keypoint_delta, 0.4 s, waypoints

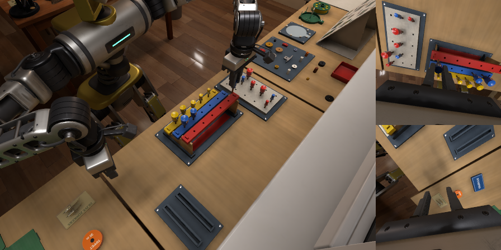R -209 505 215, 0 100 0, 47 0 -88, 40. L 149 530 535, 0 100 0, -70 0 -71, 17. Base. Camera 1527, -2 83 56, 100 2 0

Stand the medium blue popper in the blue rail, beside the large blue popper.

R500500500 L418506462504499505493500494 B500500500
